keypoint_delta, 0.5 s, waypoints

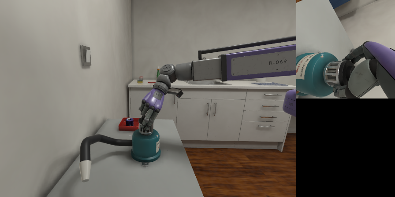R -4 226 528, -45 89 7, -14 1 -99, 51, tips 15 13 122, 24 80 123, 6 79 123, -8 28 64, -17 31 56. Base. Camera 361, 0 23 97, 100 -1 0

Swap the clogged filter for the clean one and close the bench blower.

R500510500498500487502500513t500505499i499498500m500498500r500500500l501499502 B500500500
